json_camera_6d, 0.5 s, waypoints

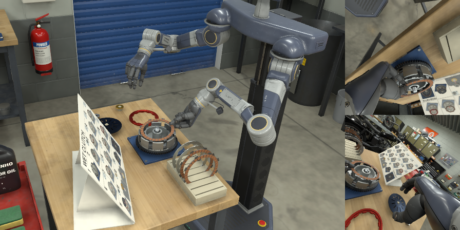R -156 -133 1651, -17 95 26, -35 18 -92, 60, tips 15 10 125, 24 84 125, 6 84 126, -10 40 66, -22 39 59. L -1 39 1566, -90 29 -32, 2 -72 -69, 0, tips 15 -40 124, 16 -53 125, 7 -45 63, -10 -43 56, -22 -41 51. Base. Camera 950, 5 -85 -53
{"right": {"position": [-0.156, -0.133, 1.651], "rotation": [0.919, 0.248, -0.305, -0.354, 0.183, -0.917], "gripper": 0.060, "thumb": [0.015, 0.010, 0.125], "index": [0.024, 0.084, 0.125], "middle": [0.006, 0.084, 0.126], "ring": [-0.010, 0.040, 0.066], "little": [-0.022, 0.039, 0.059]}, "left": {"position": [-0.001, 0.039, 1.566], "rotation": [0.430, 0.629, -0.647, 0.017, -0.723, -0.691], "gripper": 0.000, "thumb": [0.015, -0.040, 0.124], "index": [0.016, -0.053, 0.125], "middle": [0.007, -0.045, 0.063], "ring": [-0.010, -0.043, 0.056], "little": [-0.022, -0.041, 0.051]}, "base": [0.000, 0.000, 0.000]}

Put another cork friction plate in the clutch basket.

{"right": {"position": [-0.156, -0.133, 1.651], "rotation": [0.919, 0.249, -0.305, -0.354, 0.184, -0.917], "gripper": 0.060, "thumb": [0.015, 0.009, 0.125], "index": [0.024, 0.085, 0.125], "middle": [0.006, 0.084, 0.126], "ring": [-0.010, 0.041, 0.066], "little": [-0.021, 0.039, 0.059]}, "left": {"position": [-0.001, 0.049, 1.573], "rotation": [0.431, 0.584, -0.688, 0.006, -0.764, -0.645], "gripper": 0.000, "thumb": [0.020, -0.061, 0.116], "index": [0.020, -0.033, 0.116], "middle": [0.007, -0.046, 0.063], "ring": [-0.011, -0.042, 0.056], "little": [-0.021, -0.041, 0.051]}, "base": [0.000, 0.000, 0.000]}
